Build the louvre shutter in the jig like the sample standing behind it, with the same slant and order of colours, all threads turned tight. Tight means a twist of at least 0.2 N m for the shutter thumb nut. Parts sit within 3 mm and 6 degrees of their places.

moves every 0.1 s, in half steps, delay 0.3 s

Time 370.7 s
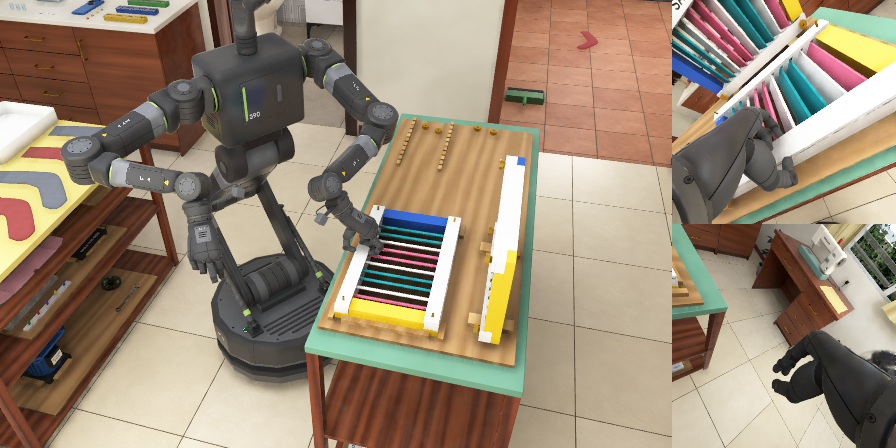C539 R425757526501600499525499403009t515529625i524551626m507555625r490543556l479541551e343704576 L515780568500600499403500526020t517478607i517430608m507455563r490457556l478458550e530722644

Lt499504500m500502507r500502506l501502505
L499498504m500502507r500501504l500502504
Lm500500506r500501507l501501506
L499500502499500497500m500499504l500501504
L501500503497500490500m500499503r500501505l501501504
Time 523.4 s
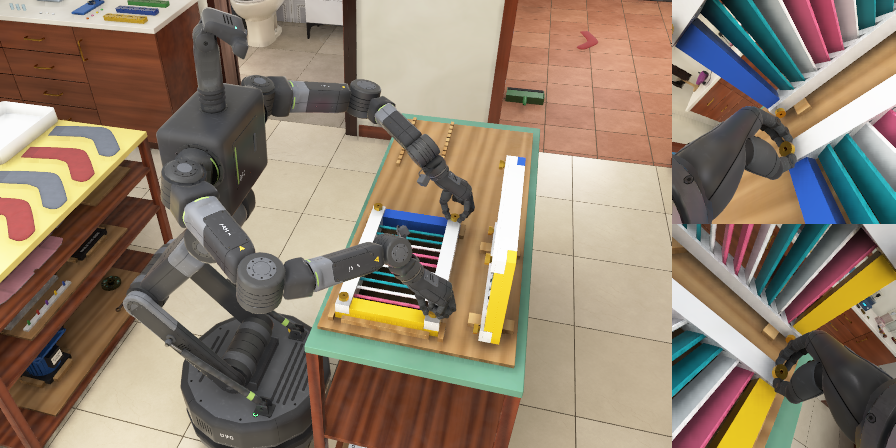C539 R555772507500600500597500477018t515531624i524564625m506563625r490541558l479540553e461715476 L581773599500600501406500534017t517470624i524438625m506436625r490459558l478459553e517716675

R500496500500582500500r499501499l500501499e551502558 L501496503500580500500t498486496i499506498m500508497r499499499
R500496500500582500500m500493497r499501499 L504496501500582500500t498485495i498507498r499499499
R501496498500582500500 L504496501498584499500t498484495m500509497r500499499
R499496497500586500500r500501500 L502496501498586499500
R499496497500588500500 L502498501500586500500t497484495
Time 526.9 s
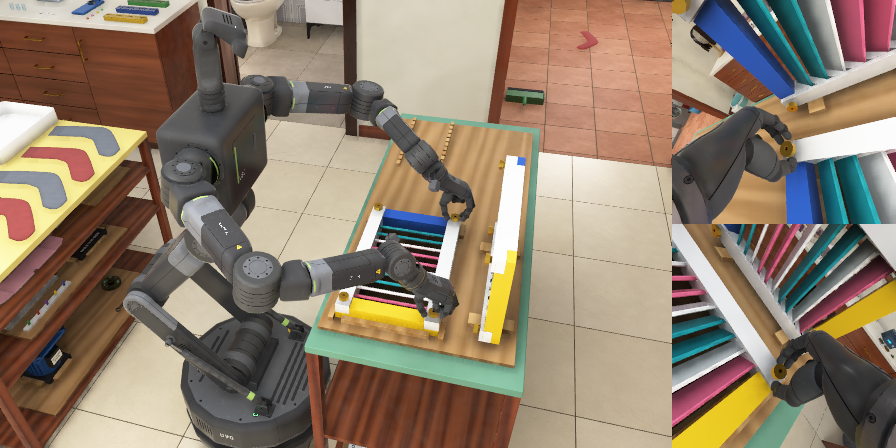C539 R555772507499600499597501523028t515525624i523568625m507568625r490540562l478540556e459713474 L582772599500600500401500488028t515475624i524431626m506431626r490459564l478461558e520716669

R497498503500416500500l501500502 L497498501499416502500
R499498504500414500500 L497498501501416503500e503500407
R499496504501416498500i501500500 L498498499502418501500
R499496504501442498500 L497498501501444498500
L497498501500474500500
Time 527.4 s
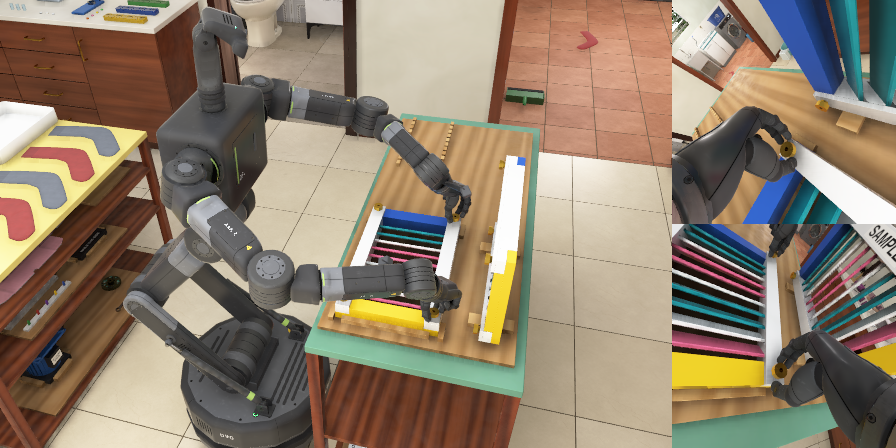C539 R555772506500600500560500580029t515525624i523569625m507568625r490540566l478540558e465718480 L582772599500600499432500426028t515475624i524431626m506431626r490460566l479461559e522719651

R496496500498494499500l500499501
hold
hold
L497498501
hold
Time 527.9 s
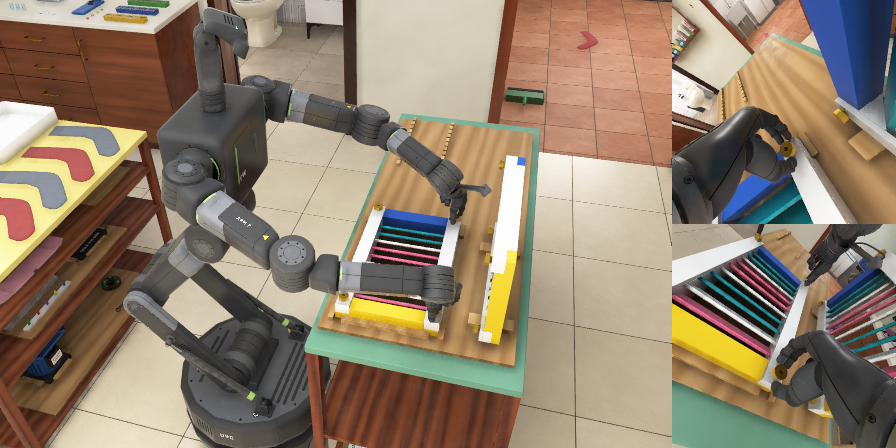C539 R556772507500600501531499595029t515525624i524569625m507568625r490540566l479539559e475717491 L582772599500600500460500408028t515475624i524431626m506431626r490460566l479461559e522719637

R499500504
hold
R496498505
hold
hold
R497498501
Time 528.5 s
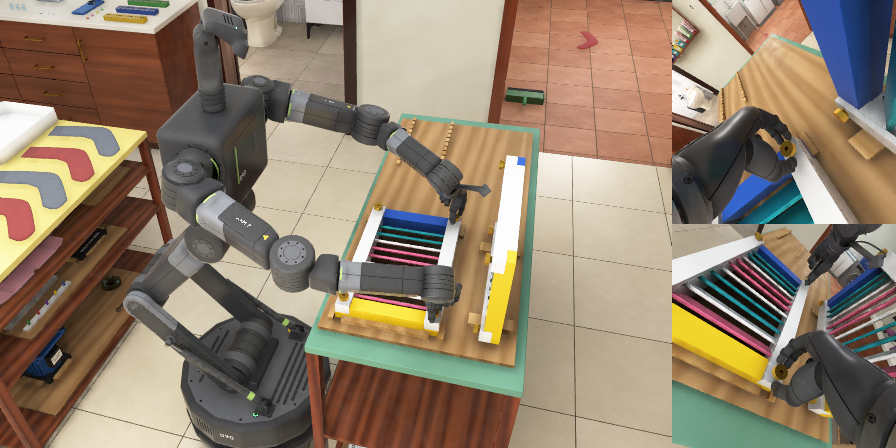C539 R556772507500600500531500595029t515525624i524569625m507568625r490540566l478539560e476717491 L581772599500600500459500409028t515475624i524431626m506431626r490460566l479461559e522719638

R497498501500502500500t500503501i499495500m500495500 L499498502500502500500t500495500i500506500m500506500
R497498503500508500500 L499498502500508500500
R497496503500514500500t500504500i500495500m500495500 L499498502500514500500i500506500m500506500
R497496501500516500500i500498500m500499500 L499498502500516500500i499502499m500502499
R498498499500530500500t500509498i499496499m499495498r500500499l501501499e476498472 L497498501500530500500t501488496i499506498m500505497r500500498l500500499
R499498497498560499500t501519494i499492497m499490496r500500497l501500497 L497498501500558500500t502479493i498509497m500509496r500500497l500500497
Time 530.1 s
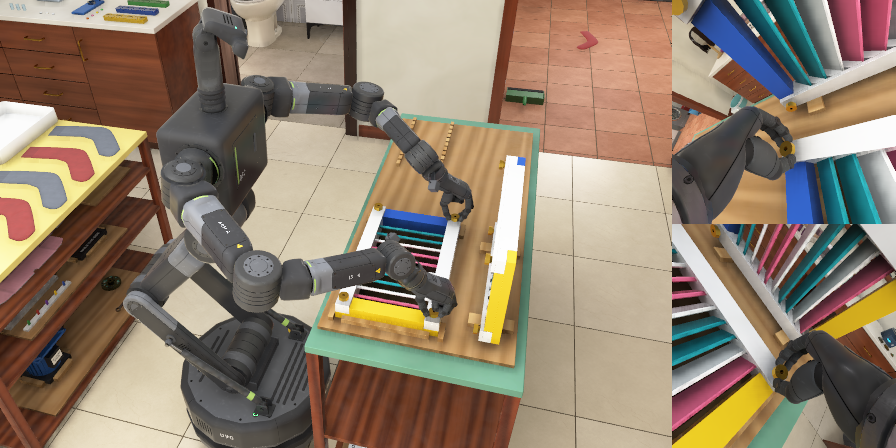C539 R555772507500600500600500509018t515531624i524563625m506563625r490540559l479539553e459713474 L582773599500600500400500502017t516470624i524438625m506437625r490460559l479459553e520717669

R498496499501588498500r499501499l500501499 L499496502498586499500m500507497
R498496499500580500500m501494498 L500496500497578501500
R498498499500578500500t501513497i499493498m500495498r500501499l500501499 L500496500500576500500t499488496i498507497m500507497r499498499
R498498499500580500500t501512497i499494498r500502499 L500496500500578500500i498507498m500506498
R498498499499582502500t501512497m500496498l500501500 L500496500500580500500t499489497i499506498m500505498
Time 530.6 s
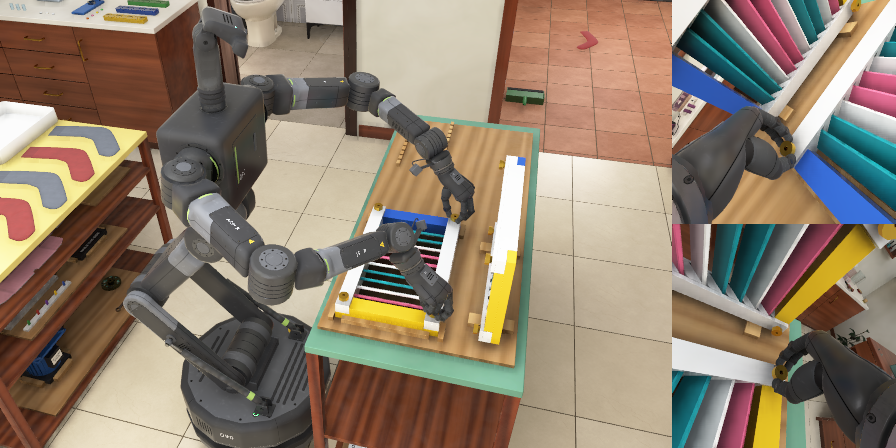C539 R555772507501600500580500440018t515530624i523563626m506562625r490541557l479541551e466714480 L581773599501600501427500568017t516470624i524437626m506437625r490458556l478459551e517713678

R498498499499582502500t502511497i499495498e551500569 L502496501499582502500t499487496i499507498m500506498
R498498499500584500500 L500496500499586502500i499508498
R498496499500586500500 L500496500500588500500
R498498499500568500500t502512496 L498496499500568500500
R496498499499534502500t502514496i499494498m500495498 L498496499499536502500
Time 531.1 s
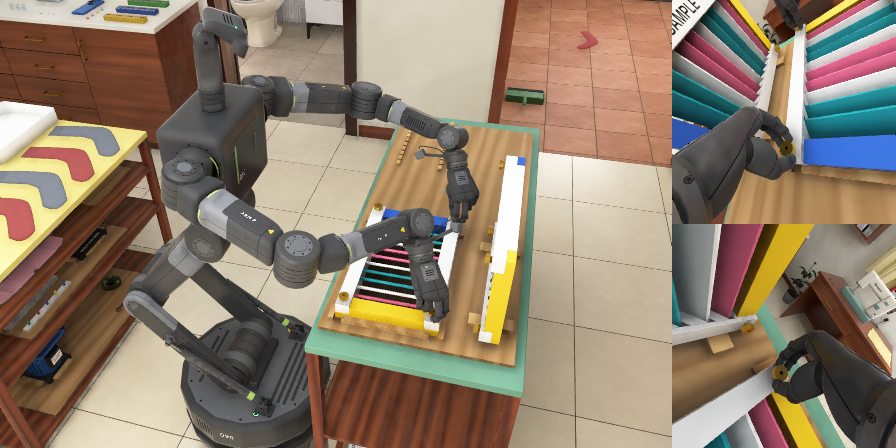C539 R555772507500600500524500403019t515529624i523563625m506563625r490543556l478542551e477717494 L582773599500600501486499599018t516470624i524437625m506437625r490457556l478458551e519717671

hold
R496496499500500500500t503516496i499493498m500493498
Rt503517495m500493497 Lt498488497
Rt502512497i499495498m500495498 L498496499500498500500t498492498i499505498m500504498
R498498499500494500500t500503499i500498499m500499499 L498496499500492500500t500498500i500502500m500501500
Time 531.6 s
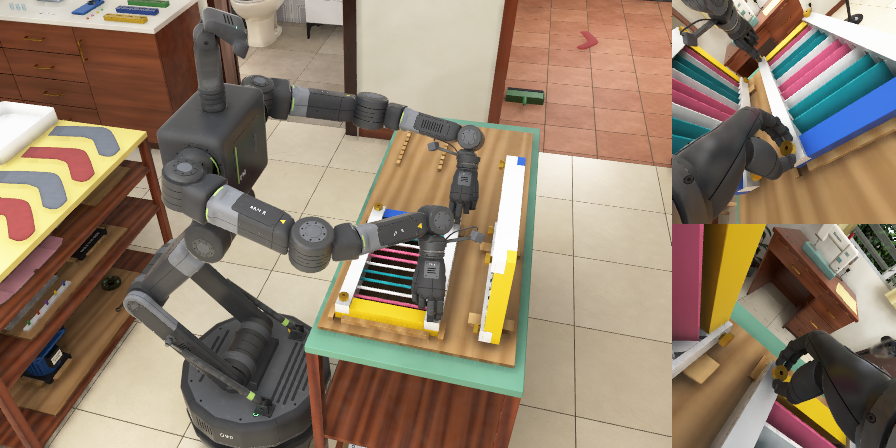C539 R555772507500600500486500401018t515529624i524563625m506563625r490543556l478542551e484717506 L582773599500600500525500597017t516470624i525437626m506437625r490457556l478458551e522717655

R498496499500480500500t500499500i500501500m500501500 L498496499500480500500t500501500i500499500m500499500
R499496497500450500500t500498500i500501500m500502500 L498496499502450501500i500499500m500499500
R498498499501422498500t500498500i500502500m500502500e461494428 L498498499502420501500t500502500i500498500m500498500
R498498499501412498500t499498500i500503500m500502500 L496496500499410502500t500502500i500498500m500497500
R496496500500414500500t499498500m500503500 L494496500497414501500t500503500i499497500m500497500e483484568
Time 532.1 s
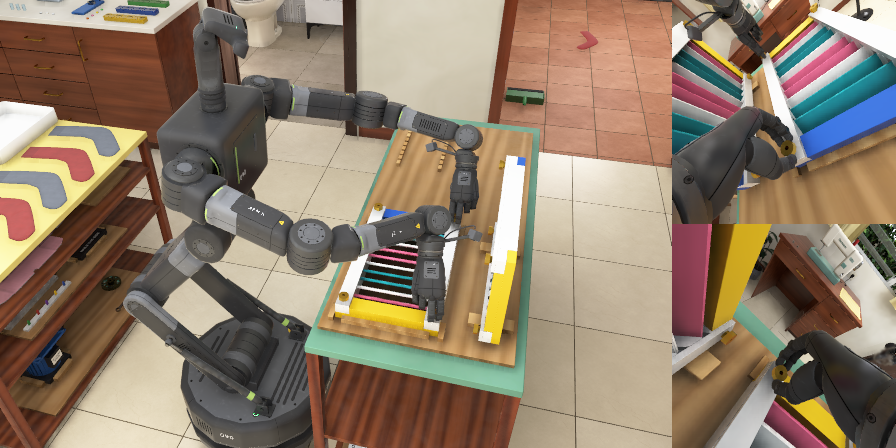C539 R555772507500600500495500400021t515528624i524564625m507564625r490543556l478542551e484717505 L582773599501600500516500599020t517471624i525435626m506436626r490457556l478458551e522717657

R496498500500420500500m500502500 L494498498498420499500t500502500
R498498499500422500500i500501500m500502500r500499502l501498502 L497498497498422499500m500498500r500501502l500501502
R499498497501422498500i500501500r500498506l500499502e453490448 L497498497497422501500t499500500r500502504
R498498499501422498500r500499505l501498506 L497496497497422501500t499501500r500503505l501502505e499498502
R498498499501420498500r500499503l500500504 L496496499500418500500r500501506l500501503
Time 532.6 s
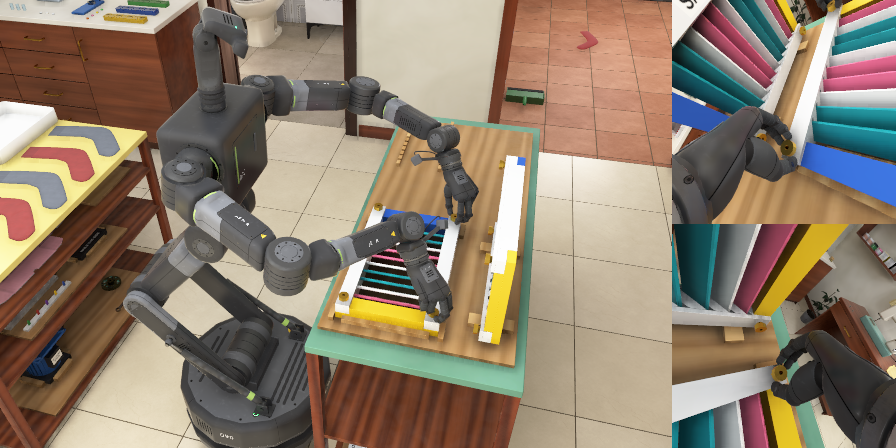C539 R555772507500600500562500421027t515525624i524567625m507567625r490543556l478542551e473716488 L582773600501600501447499585027t516474624i524431626m506432626r490457556l478458551e517715676

R498498499500412500500r500500502l500499502e462486464 L498498499500410500500
R498498499500408500500i500501500r500500502l500500502 L500498500500406500500r500500504l500500502
R498496499500410500500r500500502 L500498500500410500500r500500502
R498498499503418499500r500500502e490494492 L500496500501416498500r500500502
R498496499503422499500r500500502l500500502 L500496500500420500500l501500502
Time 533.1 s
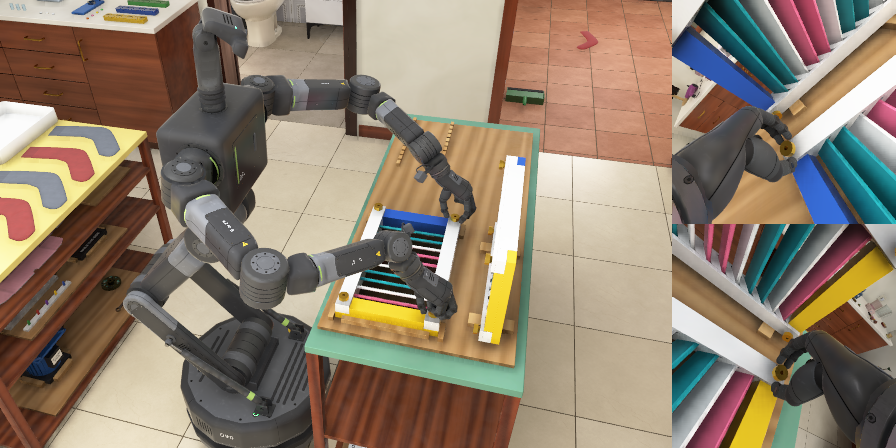C539 R555772507500600500598500481029t515525624i524568625m507568625r490541562l478540556e462713476 L581773599500600500405500530028t515475624i524431626m506431626r490459563l478460556e517715676

R501496498500426500500r500500502 L500498500500422500500
R499498502498422499500t500501500 L497500501500422500500e513504426
R499498502498420499500r500499501l501499501 L497500501500422500500l500500501
R499496502501418498500 L499496502500420500500
R499496504500416500500e556526566 L499498502499418502500
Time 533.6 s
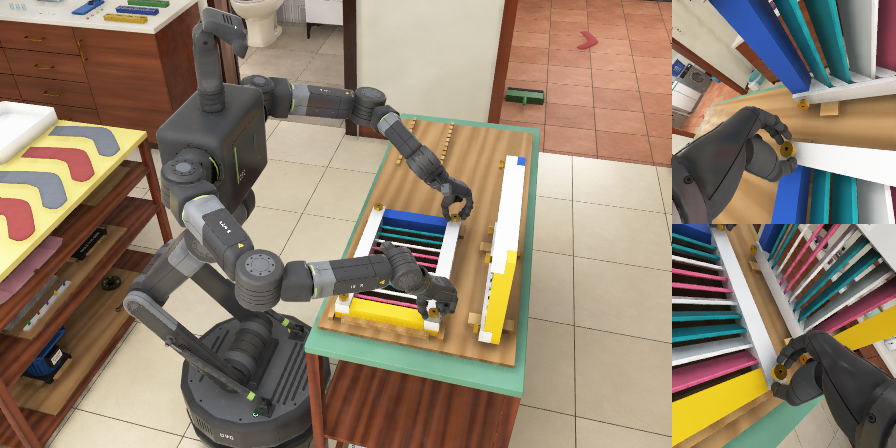C539 R555772507499600500588501547029t515525624i524569625m507568625r490541565l478540559e460713475 L582772599501600500408500461028t515475624i524431626m506431626r490459566l479461559e521717662

R497498503500416500500 L497498501499416502500
R496500505500440500500 L496498500502442501500
R497496503500470500500 L496498500502472501500
R496496500498492499500
hold
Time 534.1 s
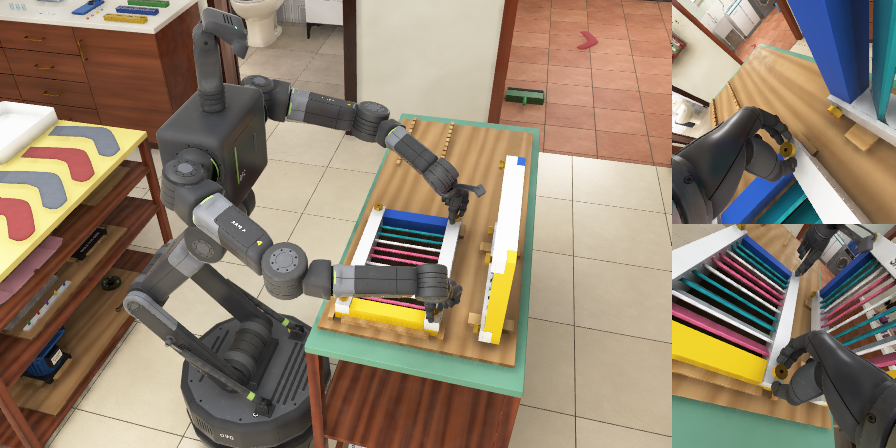C539 R556772507500600500537500593028t515525624i524569625m507568625r490540566l479539560e472718487 L582773599500600499454499411028t515475624i524431626m506431626r490459566l478461559e522719642

R497498501
L499498502
Rt500502500m500498500 Lt500499500i499504500m500502500
R497498501500506500500t500505500i500496500m500495500 L499498502500506500500t500495500i499507500m500506500
R497496501500510500500t500505500 L499498502501512498500
R496496500500514500500t500505500i500496500m500496500 L497498503501514498500t500496500i500504499m500505499
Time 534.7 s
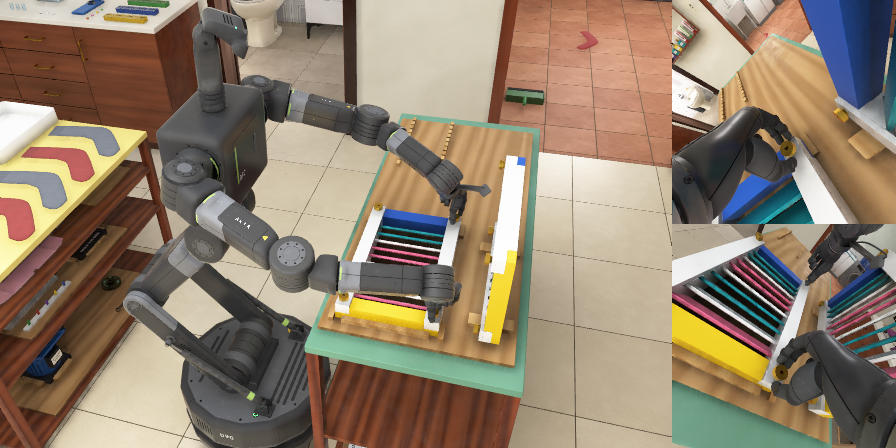C539 R555772507500600500531500595028t515525624i524569625m507568625r490540566l479539560e475717491 L581772599500600500460500409028t515475624i524431626m506431626r490459566l478461559e521719637

R497496501500518500500t501500500i500496501m500499500 L497498501500516500500t500497499i500504499m500502499
R498498499500542500500t501509497i499497499m499494497r500500499l500500499 L497498501499540502500t500488496i499508497m500505497r500500498l501500498
R498498499500572500500t503520493i498492497m499489495r500500497l500500497 L497498501500572500500t501480493i498511496m500509496r500500497e503492576
R496498500500590500500t503523492i498491496m499489495l501500497 L497498503498590499500l501500497
R497496503501588498500t503519494m500491497r500500497e448484450 L497496503500588500500t501480494i499511497m500509497r500500497
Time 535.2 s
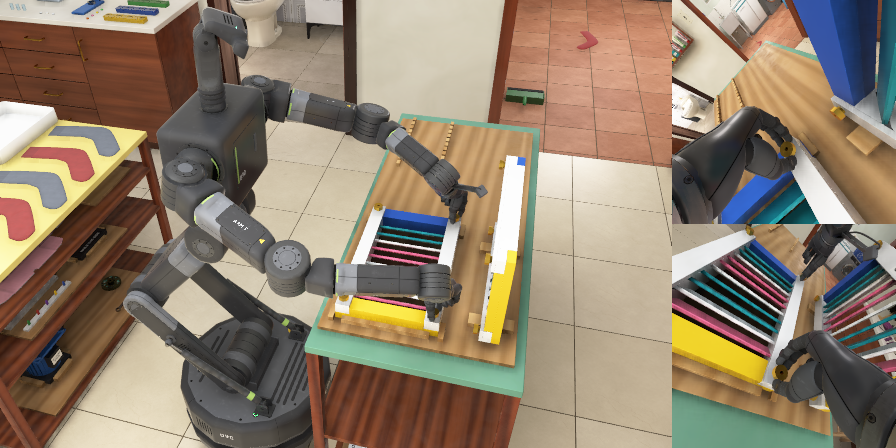C539 R556772507500600500539500592021t514529625i524565626m507565626r490540566l479539560e473718488 L582773599500600501452501412021t516472625i524437626m506436625r490459566l478461559e522719640

R499496504501584498500t503520493i498488496m500490496r500500497l501501497 L499496504500584500500t500480493r500500497l500500498
R499496504501582498500e478486479 L499496502500584500500l500500498
R499496504500582500500t503518494i498490497m500491497r500500497l500500498 L499498502498582499500t500482494r500500497l500499498
R499496504502584501500t503520493r500500497l500500498 L499496502498582499500t499484495i498509497m499508497l501499498e484490565
R499496502500586500500 L499496502498584499500t499486496i498508497m499507497r500499497l500499498
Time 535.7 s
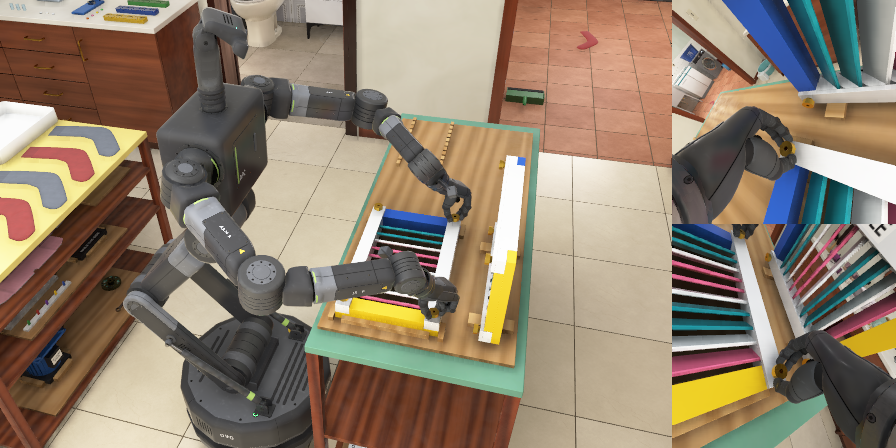C539 R555772507500600500588500547017t514532624i524565625m506563625r490540562l479539556e460717476 L582773599500600501407500462017t517470624i524438626m506437625r490460562l479461556e521717660

R499496502501588498500t504519493r500501498l500501498 L499496502500588500500t499487496i498507497l500499498e489476545
R501496503500590500500t503518494r500501498l500501498 L499498502500590500500t499489497i498507498m500506498r500499498
R501496503500588500500 L499498502500586500500r500499498l500499498
R502496501500584500500i499492498m499492497r499501499l500501499 L501496503498580499500t499487497
R500496500500580500500t504518494m499493497 L501496503498576499500m500507497r500499499
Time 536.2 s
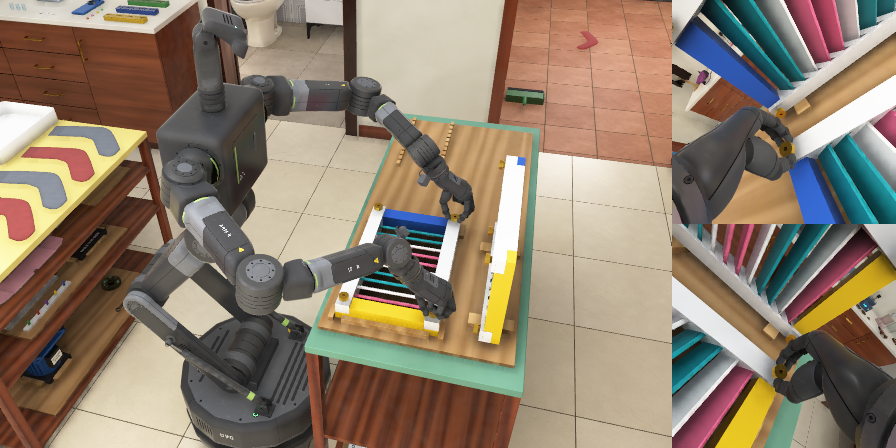C539 R555772507500600500598500478017t514531624i524565625m507563625r490540558l479540553e460717476 L581773599500600501406500533017t516470624i524438625m506437625r490459558l479459552e518714675

R500496500499580502500t504517495i499493498r499501499l500501499 L501498503500578500500
R500496500499582502500m500494497r500502499e554504565 L502498501500582500500t499488496m500506497r499499500
R501496498499584502500m500494498 L502496501500582500500t499489497m500505498
R501496498500586500500t504517495i499494498 L502496501500584500500t499490497
R499496497500588500500t505517495m500495498 L502498501500586500500
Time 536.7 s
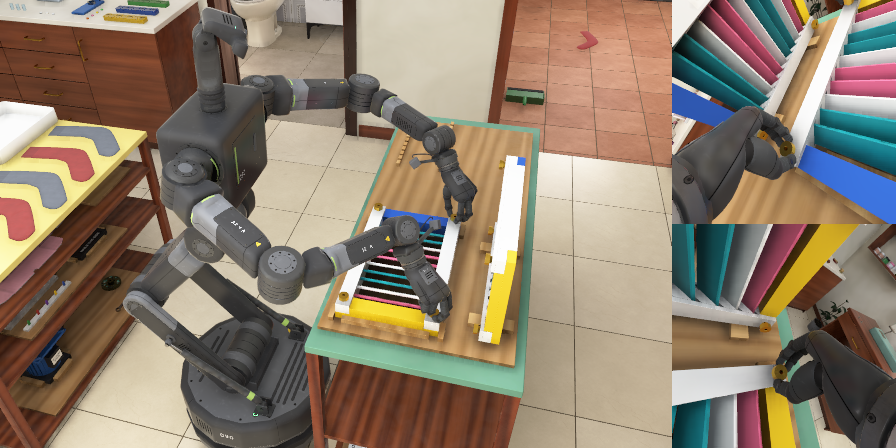C539 R555772507501600500560500420018t513530624i524564625m506562625r490541557l478541551e471720487 L581773599501600501449500586018t516470624i524437626m506437625r490458556l478458551e517715676

R498496499499576502500t505516495 L500496500499576502500
R498498499501546503500 L500496500499546502500t498490497
hold
R497496497500504500500t506517495m500493497 L498496499
hold
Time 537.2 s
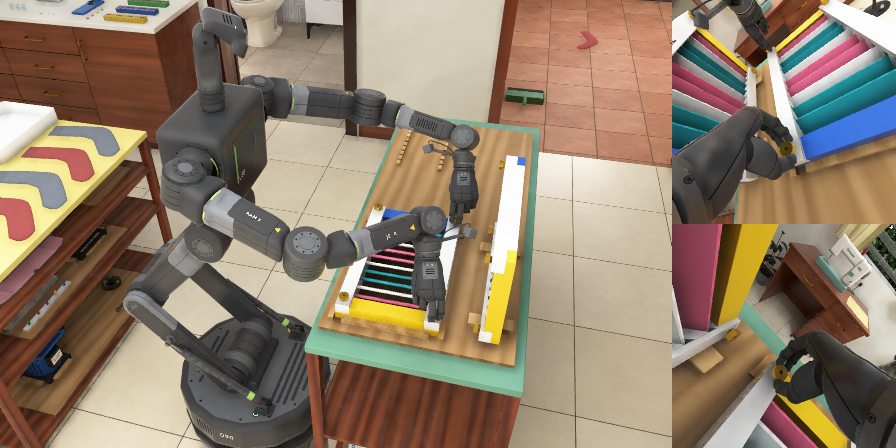C539 R555772508501600500495500400018t513530624i524564625m506562625r490543556l478542551e482721504 L582773599501600500517500599018t517470624i524437626m506437625r490457556l478458551e522717658

hold
R499496497501496503500t505516496m500494498e501490498 L500496500500494500500t498490497i499507498m500504499
R499496497501484503500t502507498i500497499m500498499 L500496500500482500500t499496499i499503499m500502499
R499496497500454500500t500499500i500501500m500501500 L500498500500452500500t500501500i500499500m500499500
R499496497500424500500 L500498500500422500500t500501500i500499500
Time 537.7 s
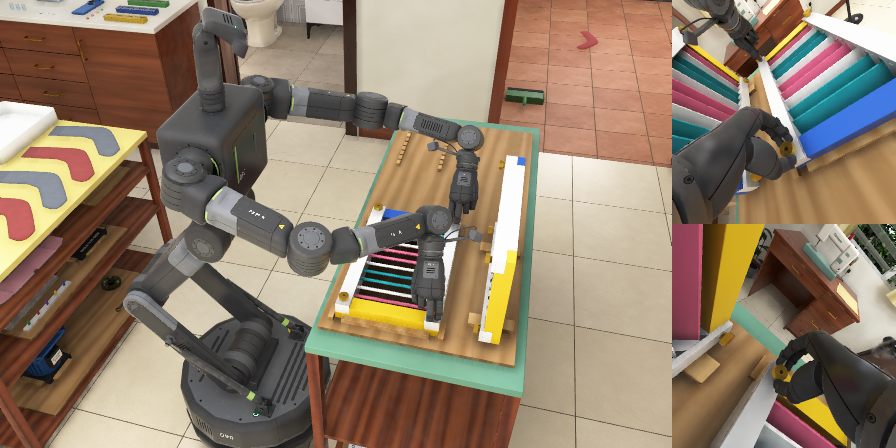C539 R555772508501600500487500401018t513530624i524564625m506562625r490543556l478542551e484721507 L581773599500600500525500597018t516471624i524437626m506437625r490457556l478458551e522717654

R499496497500410500500t500499500i500502500m500502500 L499496502500410500500t500502500i500498500m500498500e477494594
R496498499499414502500t500499500i500503500m500502500 L497496501500412500500t500502500i500498500m500498500
R494500498501420503500t500499500m500503500e454490435 L496496499498418499500t500503500i499498500m500497500
R494500498501422503500t499499499i500501500 L494498498498422499500t500501500i499498500
R496498499502422501500i500499500 L494498498497422501500
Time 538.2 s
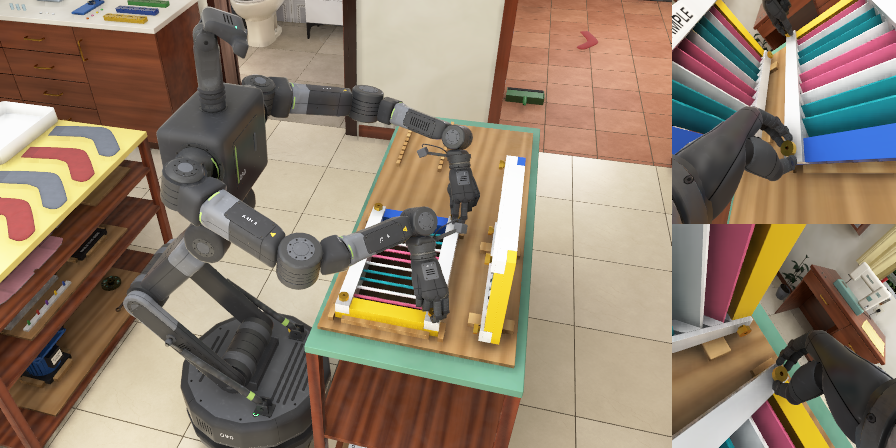C539 R556772507501600500530499405023t514527624i524565625m506564625r490543556l478542551e477720495 L582773600500600501480499598022t516472624i525435626m506435625r490457556l478458551e519718670

R496498499500420500500 L497496497497422501500i500498499m500499500r500501502l500502504e499496502
R496498499500420500500t501499500i500500501m500501500r500498504l500499504 L499498497500418500500t499500500r500502506l500501503
R496500499500412500500r500499504l500499503e462488464 L499498497500412500500t499501500r500501504l501502506
R497500501502408501500i500501500r500498507l501498506e469478469 L500498500500406500500l501501503
R498498499502410501500t501500501i500501500m501501500l500500503 L500496500501408498500r500500502l500500502
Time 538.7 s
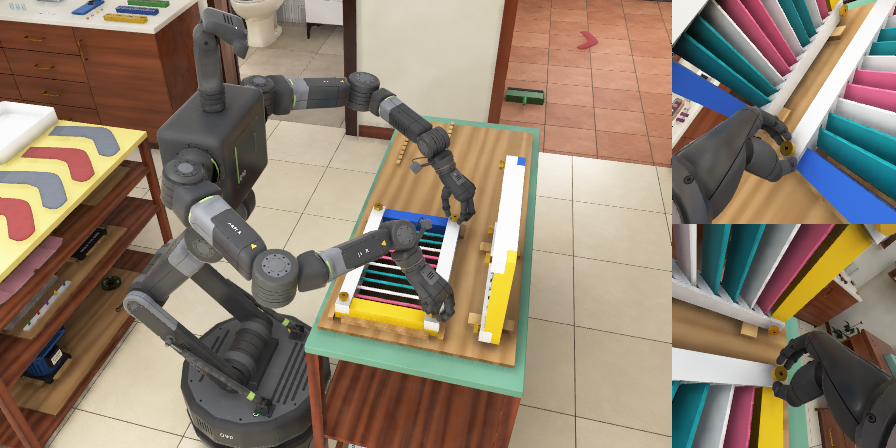C539 R556772507500600500584500445026t513526624i524567625m506567625r490543556l478542551e466719481 L581773599500600500423500564027t516474624i524432626m506432625r490458557l478459551e517713678

R499496497503416499500r500500503l500500503 L500496500501414498500i500501500l500500502
R499498497501422498500r500500502l500500502 L499498502500418500500r500500502
R499498497501422498500r500500502 L499498502500420500500r500500502
R499498502500420500500 L497498501500420500500r500500502l501500502e512506423
R499496502500418500500r500500502l501500501 L497498501500420500500r500500502
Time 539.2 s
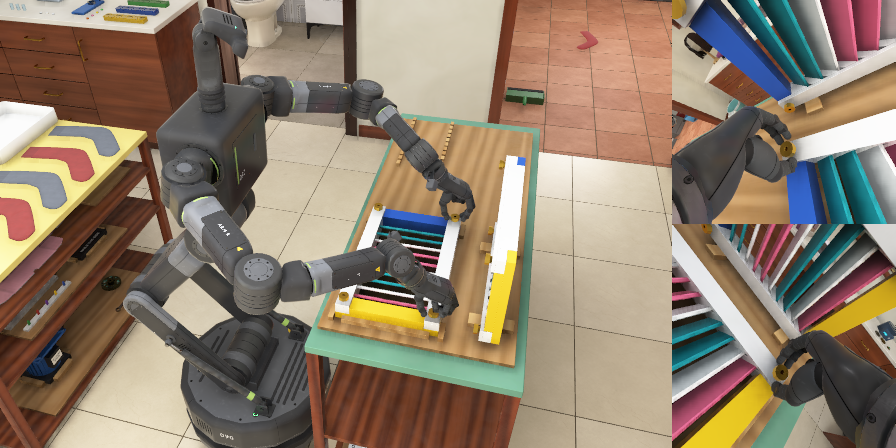C539 R555772507499600500598501517028t514525624i524568625m506568625r490540563l478540557e459715474 L582773599501600500400501494028t515475624i524431625m506432625r490459562l478460557e520716668

R499496504500418500500r500500501 L497498501500418500500
R497498503500414500500 L498498499499414502500r500501501
R497498503499416497500l500499501 L497498501499418502500
R499496504499440497500 L497498501500444500500r500501501
L497500503502476501500
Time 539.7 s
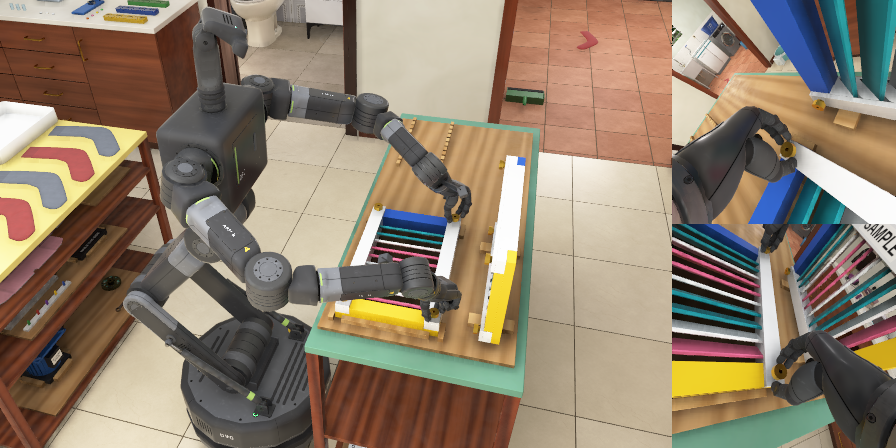C539 R556772507500600500566500575028t515525625i524568626m507569625r490540566l479540559e465718481 L582772599501600500427500432028t515475624i524432625m506432625r490459565l479461559e522718650

L497498503
hold
R496498500500500500500
hold
hold
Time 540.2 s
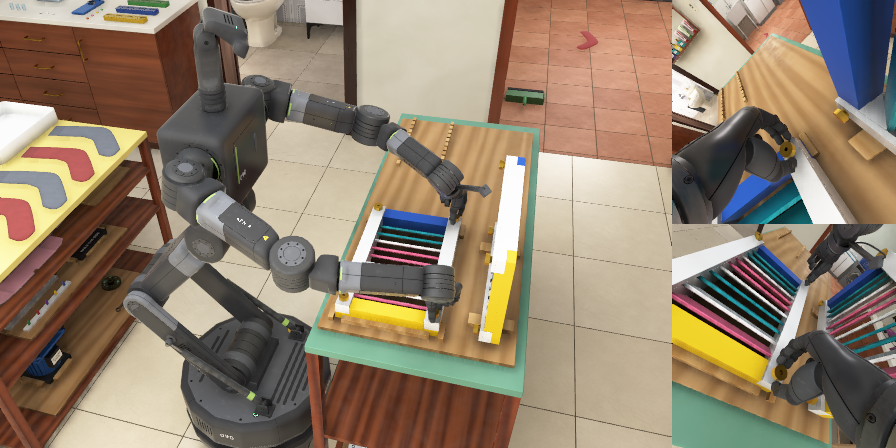C539 R556772507500600500531500595028t515525625i524568626m507569625r490540566l479539560e475717491 L582773599500600500460500408028t515475624i524432625m506432625r490460566l479461559e521719637

R497498501500506500500t500506500i500495500m500495500 L499498502500506500500t500496500i500504500m500505500e502494505
R497496501500512500500 L499498502498512499500e504494512
R497496501500516500500i500494500m500495500 L499498502499516497500t500496500i500504500m500505500
R497496501500520500500t501504499i499498499m499498499 L497496501500520500500t499500500i500499500m501500500
R498498499498548499500t502512496i499494498m499495498r500500498l500501498e459500455 L497498501500546500500t501488497i499505499m500505498r500499498l500500499
